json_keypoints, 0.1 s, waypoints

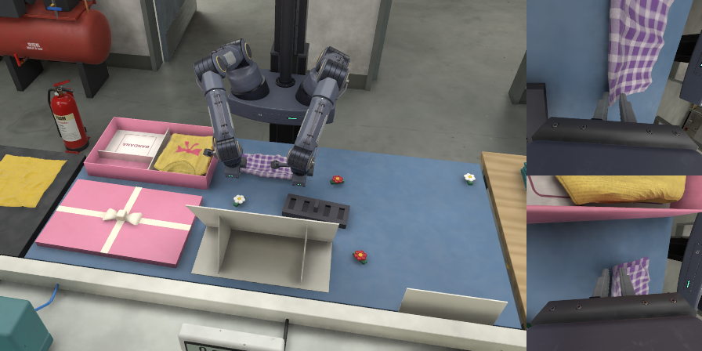R 519 -101 23, -52 0 -85, -85 -1 52, 18. L 517 137 23, -53 0 -85, -85 0 53, 18. Base. Camera 1776 214 1213, -72 -12 -69, -17 98 0
{"right": {"points": [581.4, -100.5, 125.6, 535.0, -100.6, 13.3, 502.6, -100.9, 33.2]}, "left": {"points": [580.8, 136.8, 124.9, 501.3, 137.0, 33.0, 533.7, 137.0, 12.9]}, "base": [0.0, 0.0, 0.000]}

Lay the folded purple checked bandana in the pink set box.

{"right": {"points": [609.2, -102.4, 153.7, 566.8, -103.3, 39.3, 528.9, -103.6, 61.8]}, "left": {"points": [608.5, 141.5, 154.6, 527.9, 141.7, 63.1, 565.8, 141.8, 40.3]}, "base": [0.0, -0.2, 0.000]}
